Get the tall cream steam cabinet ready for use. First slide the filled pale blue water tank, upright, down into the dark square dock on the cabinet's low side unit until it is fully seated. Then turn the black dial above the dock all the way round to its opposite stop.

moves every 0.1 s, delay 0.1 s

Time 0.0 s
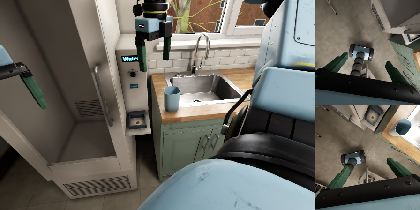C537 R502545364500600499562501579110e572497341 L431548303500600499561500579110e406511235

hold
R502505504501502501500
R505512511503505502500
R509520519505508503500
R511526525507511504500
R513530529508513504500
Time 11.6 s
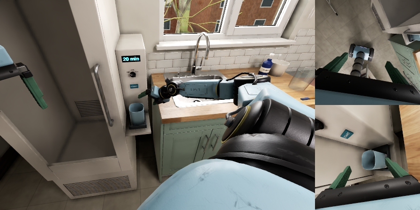C537 R488619418433561541573563526099e577559347 L431549303500600499561500579110e406511235

R477487499496506517500
R469479500493510525500e493512499
R465472501491513531500e490514500
R466464504489515536500e489518498
R471463506487517540500e487522497
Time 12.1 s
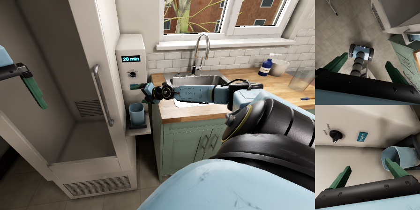C537 R473609418420535549543590507099e573565347 L431549303500600499561500579110e406511235

R479463510485520542500e485522496
R489468513483522542500e483523496
R498474514482522540500e483522495
R504484513482521537500e483521494
R508492511483520532500e483518495
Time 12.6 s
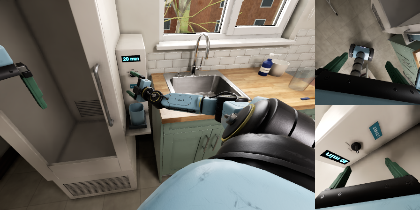C537 R466592424434495575465591476099e565576345 L431549303500600499561500579110e407511235

R510500508485518527500e485515495
R510504505487515521500e487512496
R507504502491511514500e491508497
R504503501495507508500e494505498
hold
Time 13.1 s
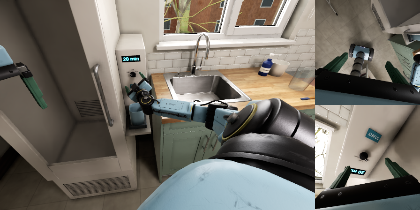C537 R471592427461492592426562474099e558584343 L431549303500600499561500579110e406511235

hold
R500500500500500500500
hold
R500500500500500500460
R500500503499502500460
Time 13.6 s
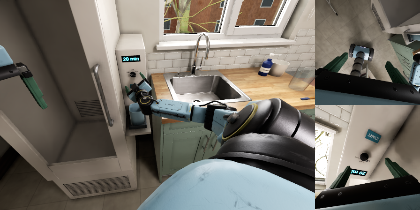C537 R471592428462492592425561475099e557584343 L431549303500600499561500579110e406511235

R499499506498505500460
R497499509497508501460
R497499510496510501500
R498499511496511501500
R498498511497511501500
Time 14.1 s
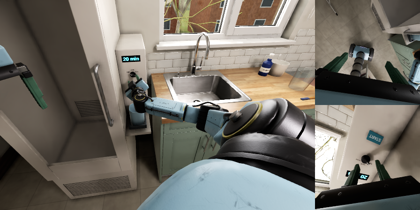C537 R470592432475497597421559481046e551586343 L431549303500600499561500579110e407511235

R498498512497509501500
R498499513497507501500
R498500514
R498500515500502500500
R498500514
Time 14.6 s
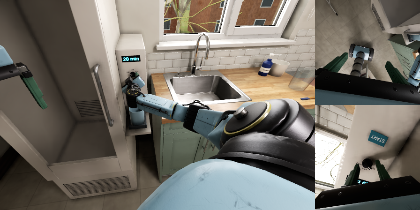C537 R469591439487500599419557489046e540586344 L431549303500600499561500579110e406511235

R498500512
R499500507
hold
hold
R500500500500500500478
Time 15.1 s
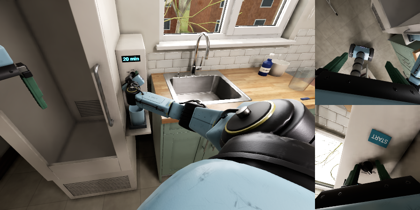C537 R468591443488500599419557490046e536585345 L431549303500600499561500579110e406511235

R500500500
hold
hold
R499501499499500501500
R499501499498500508500
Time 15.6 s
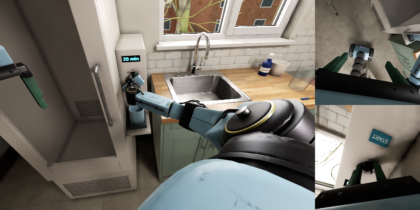C537 R468591443488500599419557490033e536585345 L431549303500600499561500579110e406511235

R499501499497499518500
R499500499496499529500
R499500500495499538500
R500500500494499546500
R501500500493499550500
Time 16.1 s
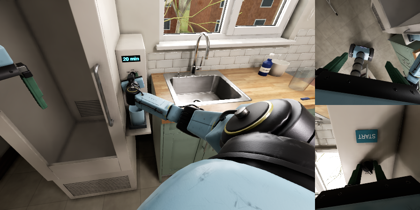C537 R468591443488500599401511488033e534588343 L431549303500600499561500579110e406511235

R501500500493499551500
R502500500493499551500
R503500500493499550500
R504500500493499547500
R505501500494500542500
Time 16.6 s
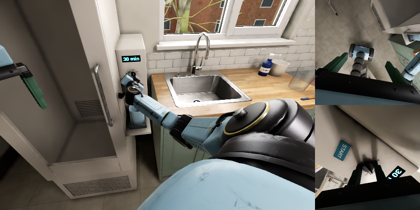C537 R467591443487500599433426491033e529594337 L431549303500600499561500579110e407511235

R505502500495501537500
R506502500496501530500
R506503500497501524500
R506503500498501518500
R506503500498501513500
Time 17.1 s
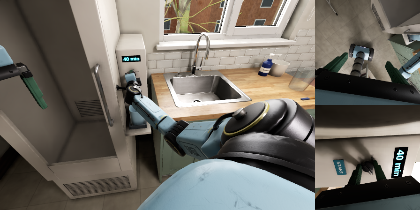C537 R467590443486499599485401497033e524597332 L431549303500600499561500579110e407511235

R506504500498501509500
R506504501499501506500
hold
hold
hold
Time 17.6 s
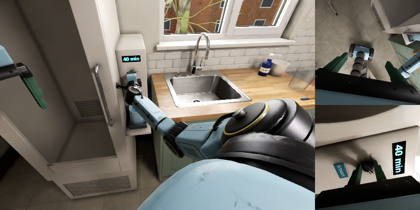C537 R467590443486499599496400498033e523598332 L431549303500600499561500579110e407511235

R506504500499502502540
R506504498499502502540
R503501492499501501536
R502499487
R502500483500500500500
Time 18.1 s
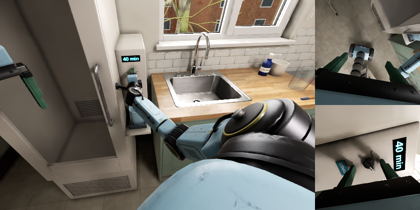C537 R469591440488500599498400500076e523599330 L431549303500600499561500579110e406511235

R503500480
R506500475
R508500471
R510500467
R511499466
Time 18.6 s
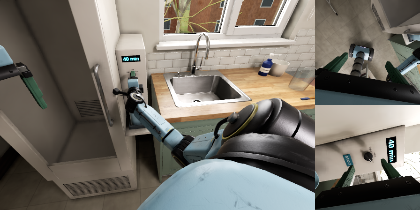C537 R471591427487500599498400500077e530606322 L431549303500600499561500579110e406511235

R511500468
R509500474
R505500485
hold
hold
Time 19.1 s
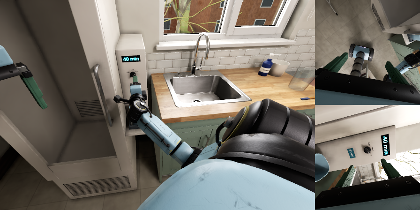C537 R476591414487500599498400500077e537611313 L431549303500600499561500579110e406511235

hold
hold
hold
hold
hold
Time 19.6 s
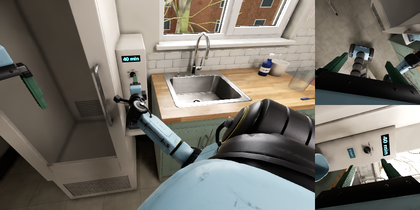C537 R476591414487500599498400500077e537611313 L431549303500600499561500579110e406511235

hold
hold
hold
hold
hold
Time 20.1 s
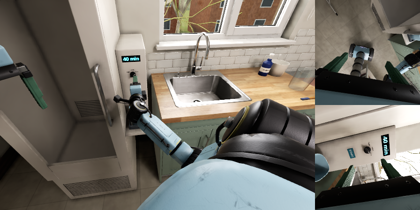C537 R476591414487500599498400500077e537611313 L431549303500600499561500579110e406511235

hold
hold
hold
hold
hold
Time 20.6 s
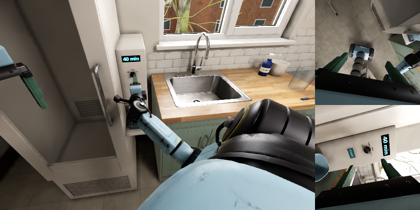C537 R476591414487500599498400500077e537611313 L431549303500600499561500579110e406511235

done
